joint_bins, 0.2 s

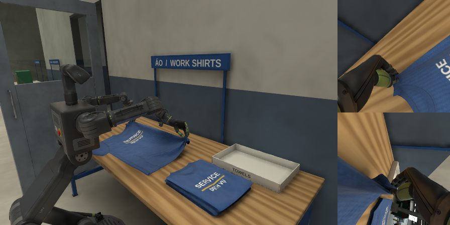R joints 104 18 -125 75 57 -92 58, 602 -277 112, -19 -74 -64, 97 -26 0, 0, tips 13 43 123, 20 58 126, 4 58 126, -13 49 121, -28 52 109. L joints 82 54 -77 90 70 -76 37, 557 302 102, -20 -1 -98, -98 -1 20, 0, tips 15 -37 126, 21 -51 126, 5 -51 127, -12 -47 122, -28 -49 109. Torso joints 349. Base. Camera -262 -1179 619, 61 75 -26, 77 -64 -3

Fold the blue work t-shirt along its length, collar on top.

118 120 128 105 126 137 121 0 128 128 128 128 128 128 128 128 128 128 128 128 128 128 128 125 118 127 108 128 133 119 1 128 128 128 128 128 128 128 128 128 128 128 128 128 128 128 128 128 128 128
